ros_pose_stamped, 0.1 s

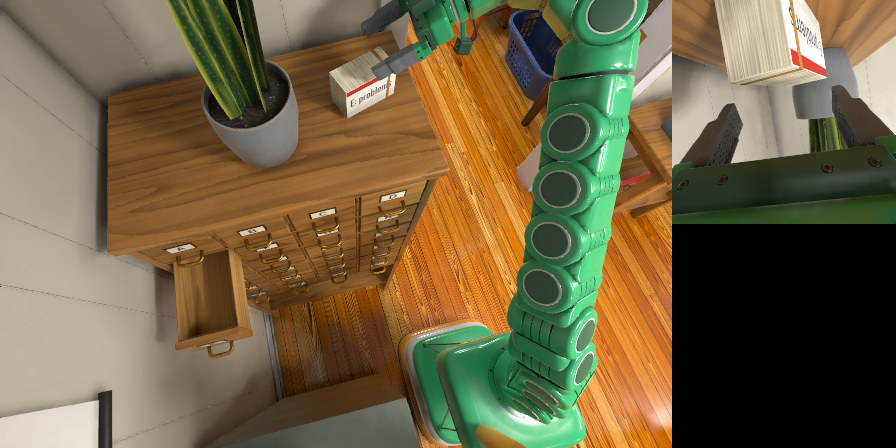R 698 258 1440, 7 87 -48, -100 8 0, 94. Camera 221 417 1896, 36 -3 -93, -23 -97 -6
pose: {position: {x: 0.6975, y: 0.2584, z: 1.4400}, orientation: {x: -0.583, y: 0.634, z: 0.345, w: 0.374}}
gripper: {position: 0.0940}

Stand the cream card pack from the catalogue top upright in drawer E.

pose: {position: {x: 0.6958, y: 0.2670, z: 1.4285}, orientation: {x: -0.597, y: 0.636, z: 0.334, w: 0.358}}
